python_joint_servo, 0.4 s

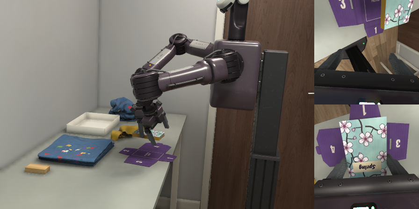R joints 102 22 -128 93 -58 17 -15, 458 -119 114, -15 1 -99, 8 100 0, 89. L joints 75 36 -90 109 -69 8 142, 352 14 156, -28 -39 -88, -27 -85 46, 110. Torso joints 783. Base. Camera -5 1553 636, 23 -95 -21, -97 -25 5
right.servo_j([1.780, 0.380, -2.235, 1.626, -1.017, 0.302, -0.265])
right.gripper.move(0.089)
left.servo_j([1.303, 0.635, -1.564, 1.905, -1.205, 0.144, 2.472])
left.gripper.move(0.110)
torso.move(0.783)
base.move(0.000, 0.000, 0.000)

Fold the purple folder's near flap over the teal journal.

right.servo_j([1.781, 0.380, -2.234, 1.627, -1.018, 0.303, -0.265])
right.gripper.move(0.080)
left.servo_j([1.447, 0.373, -1.751, 1.891, -1.189, 0.050, 2.567])
